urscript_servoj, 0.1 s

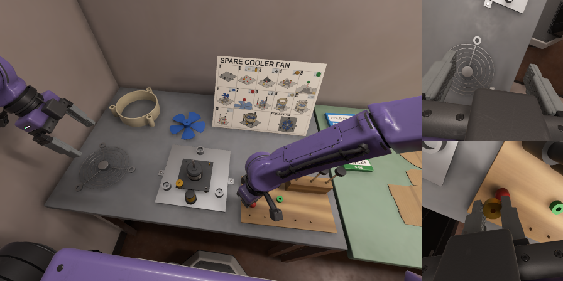R joints 123 15 38 126 -69 -46 62, 346 -88 63, 0 -1 -100, 66 -75 1, 24. L joints 149 103 50 116 -27 -127 -13, 381 396 273, 6 -37 -93, -99 -17 1, 94. Torso joints 774. Base. Head 8 54. Camera 122 10 681, 58 8 -81, 13 -99 0
servoj([2.1512, 0.2607, 0.6657, 2.1934, -1.2080, -0.8097, 1.0819]) # right
rq_move(189) # right
servoj([2.6078, 1.8043, 0.8803, 2.0235, -0.4751, -2.2128, -0.2229]) # left
rq_move(0) # left
set_torso([0.774])
set_base([0.000, 0.000, 0.0000])
set_head([0.1343, 0.9417])

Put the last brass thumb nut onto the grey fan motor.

servoj([2.0620, 0.2839, 0.7663, 2.1225, -1.1882, -0.9246, 0.5346]) # right
rq_move(205) # right
servoj([2.6075, 1.8049, 0.8811, 2.0236, -0.4738, -2.2143, -0.2221]) # left
